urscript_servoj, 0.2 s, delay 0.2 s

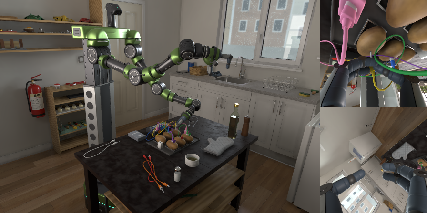R joints 14 70 55 55 -58 154, 900 -251 1376, 51 52 -69, -73 -17 -67, 34, tips 0 -26 129, 12 24 131, -12 25 131. L joints 1 33 46 54 -105 112, 530 118 849, -59 -21 -78, 16 -98 14, 0, tips 0 7 129, 12 0 127, -12 -13 131. Torso joints 669. Base. Camera 1040 -1378 1549, -38 87 -32, 91 41 2
servoj([0.2379, 1.2277, 0.9565, 0.9565, -1.0154, 2.6946]) # right
rq_move(187) # right
set_thumb([0.000, -0.026, 0.129]) # right
set_index([0.012, 0.024, 0.131]) # right
set_middle([-0.012, 0.025, 0.131]) # right
servoj([0.0248, 0.5810, 0.7989, 0.9424, -1.8343, 1.9527]) # left
rq_move(255) # left
set_thumb([0.000, 0.007, 0.129]) # left
set_index([0.012, 0.000, 0.127]) # left
set_middle([-0.012, -0.013, 0.131]) # left
set_torso([0.669])
set_base([0.000, 0.000, 0.0000])

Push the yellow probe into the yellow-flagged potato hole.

servoj([0.2377, 1.2281, 0.9569, 0.9556, -1.0159, 2.6950]) # right
set_index([0.012, 0.024, 0.130]) # right
set_middle([-0.012, 0.026, 0.131]) # right
servoj([0.0255, 0.5812, 0.7970, 0.9404, -1.8317, 1.9481]) # left
set_thumb([0.000, -0.006, 0.118]) # left
set_index([0.012, 0.005, 0.125]) # left
set_middle([-0.012, 0.002, 0.124]) # left
set_base([0.000, 0.000, -0.0003])
